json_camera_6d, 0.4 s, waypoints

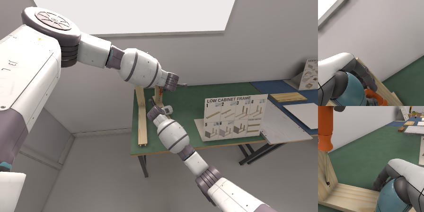R 38 50 951, -19 22 96, 94 -24 25, 34, tips 22 20 153, 22 94 154, 9 55 80. L 23 -128 833, -15 45 88, 17 89 -42, 14, tips 21 -41 152, 33 -75 154, 9 -76 154. Base. Head 2 46. Camera 1538, 0 -70 -72
{"right": {"position": [0.038, 0.050, 0.951], "rotation": [-0.283, -0.946, 0.157, 0.939, -0.240, 0.246], "gripper": 0.034, "thumb": [0.022, 0.020, 0.153], "index": [0.022, 0.094, 0.154], "middle": [0.009, 0.055, 0.080]}, "left": {"position": [0.023, -0.128, 0.833], "rotation": [0.974, -0.085, 0.209, 0.168, 0.890, -0.425], "gripper": 0.014, "thumb": [0.021, -0.041, 0.152], "index": [0.033, -0.075, 0.154], "middle": [0.009, -0.076, 0.154]}, "base": [0.000, 0.000, 0.000], "head": [0.036, 0.802]}

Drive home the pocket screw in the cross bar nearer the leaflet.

{"right": {"position": [0.038, 0.050, 0.953], "rotation": [-0.284, -0.946, 0.158, 0.939, -0.241, 0.245], "gripper": 0.019, "thumb": [0.024, 0.050, 0.147], "index": [0.026, 0.065, 0.147], "middle": [0.009, 0.055, 0.080]}, "left": {"position": [0.024, -0.134, 0.810], "rotation": [0.843, -0.420, 0.337, 0.524, 0.783, -0.335], "gripper": 0.000, "thumb": [0.023, -0.060, 0.146], "index": [0.031, -0.066, 0.151], "middle": [0.009, -0.067, 0.151]}, "base": [0.000, 0.000, 0.000], "head": [0.037, 0.802]}
